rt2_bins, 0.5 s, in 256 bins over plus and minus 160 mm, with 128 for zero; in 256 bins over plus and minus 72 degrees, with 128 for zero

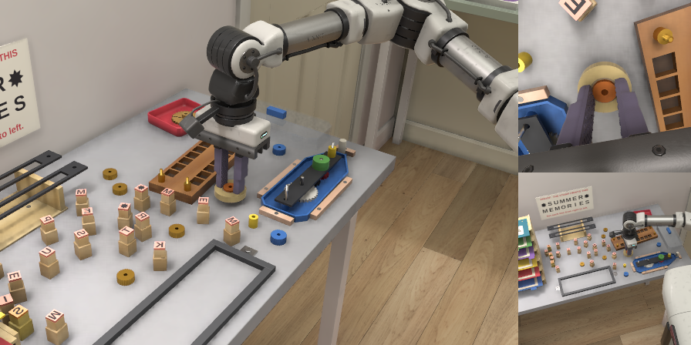R 662 249 31, 0 0 -100, 98 19 0, 22. Camera 60 888 602, 55 -65 -53, -74 -67 5

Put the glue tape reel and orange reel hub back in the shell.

0 115 112 173 128 128 128 217
